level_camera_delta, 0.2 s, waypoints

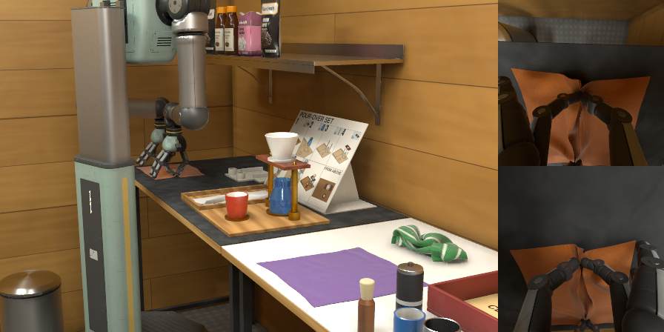R -289 515 2429, -1 100 5, -93 1 -37, 0, tips 0 -11 143, 23 86 141, 0 7 144, -23 86 141. L -360 515 2613, -1 100 3, 93 0 36, 0, tips 0 8 143, 23 -101 131, 0 -7 143, -23 -97 134. Base. Camera 1333, 0 20 98, 100 1 0

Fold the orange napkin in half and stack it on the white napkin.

R500500500500500500500t500517491i500496502m500477486r500495503 L500500500500500500500t500484492i500508506m500523487r500504503 B500500501
